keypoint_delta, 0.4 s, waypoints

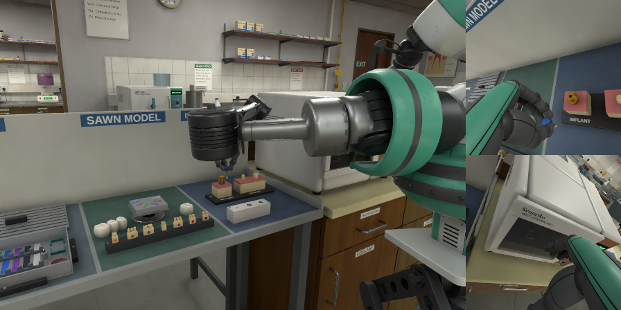R 456 78 932, 0 100 0, -14 0 99, 96, tips 15 -12 123, 21 106 124, 4 106 125, -13 107 122, -28 104 102. L -13 273 935, 1 100 0, 91 -1 -41, 6, tips 15 -36 124, 24 -56 125, 6 -59 125, -10 -43 56, -22 -41 51. Base. Camera 411, 0 24 97, 100 -2 0

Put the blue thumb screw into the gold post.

R499500501501500499501500499 L488499543494501507502500492t501487496i499506498m500507497r500500500l500500500 B500500500
